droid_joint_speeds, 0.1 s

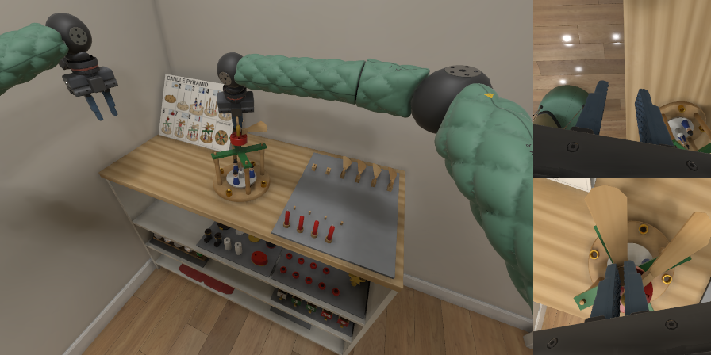R joints 96 2 -95 75 81 -76 -122, 868 269 245, 30 10 -95, 30 -95 0, 7. L joints 86 76 -73 97 90 -103 -97, 715 629 321, 0 0 -100, 88 -47 0, 31. Torso joints 676. Base. Head 11 40. Camera 148 25 644, 75 15 -65, 19 -98 0

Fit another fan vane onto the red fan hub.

[0.00, 0.01, -0.04, 0.07, -0.11, 0.04, 0.11, 1.00, 0.00, 0.00, 0.00, -0.01, 0.00, 0.01, -0.01, 0.71, 0.001, 0.000, 0.000, 0.00, 0.00, 0.00]
